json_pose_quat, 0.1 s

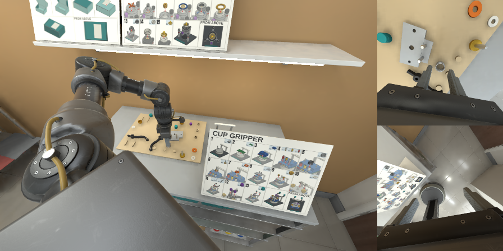R 528 -289 376, 0 0 -100, 0 -100 0, 110. L 386 475 54, 0 0 -100, -68 -74 0, 39. Base. Head 44 44. Camera 110 57 644, 52 49 -70, 69 -73 0
{"right": {"position": [0.528, -0.289, 0.376], "rotation": [0.000, 1.000, 0.000, 0.000], "gripper": 0.110}, "left": {"position": [0.386, 0.475, 0.054], "rotation": [0.002, -0.932, 0.363, 0.000], "gripper": 0.039}, "base": [0.000, 0.000, 0.000], "head": [0.759, 0.769]}

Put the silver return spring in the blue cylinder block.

{"left": {"position": [0.386, 0.475, 0.050], "rotation": [0.002, -0.932, 0.362, 0.000]}}
